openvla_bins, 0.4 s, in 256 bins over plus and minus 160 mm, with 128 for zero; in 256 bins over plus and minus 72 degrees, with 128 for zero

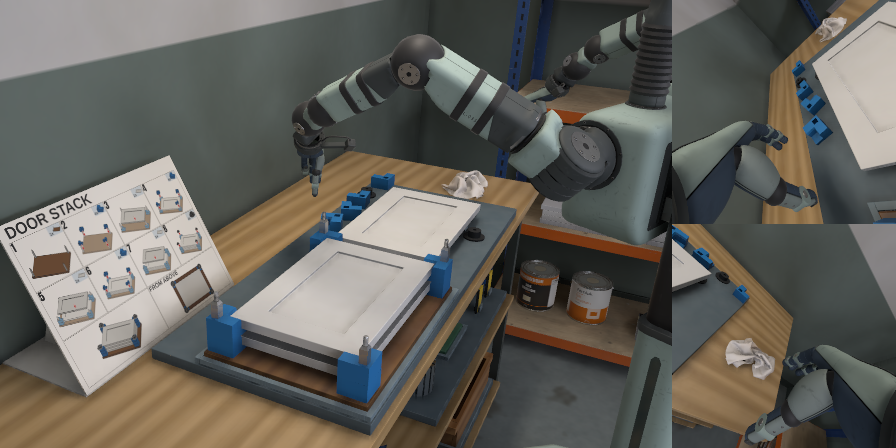R 525 -265 1861, -4 91 41, -73 -30 61, 81, tips 12 -11 103, 17 85 105, 4 90 105, -11 90 102. L -46 -87 1522, -3 92 40, 1 40 -92, 67, tips 13 0 104, 19 -79 105, 5 -79 105, -8 -34 55. Base. Camera 716, 3 -91 -41

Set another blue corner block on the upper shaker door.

129 128 129 128 128 128 255 128 128 128 128 128 128 128 128 128 128 128 128 129 128 128 128 128 128 210 128 128 128 128 128 128 128 128 128 128 128 128 132 102 116
